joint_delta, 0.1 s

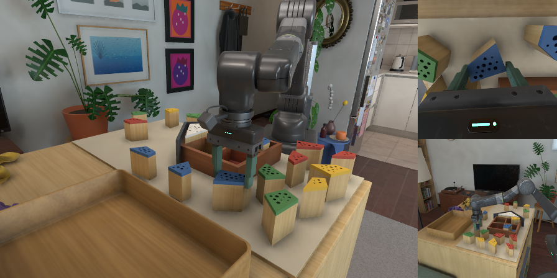R joints 0 56 45 0 79 16, 736 -61 82, 0 0 -100, -27 -96 0, 71. Torso joints 432. Base. Camera 1226 74 354, -87 -34 -35, -37 93 2

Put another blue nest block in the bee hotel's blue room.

R503457529500514440490 B500500500
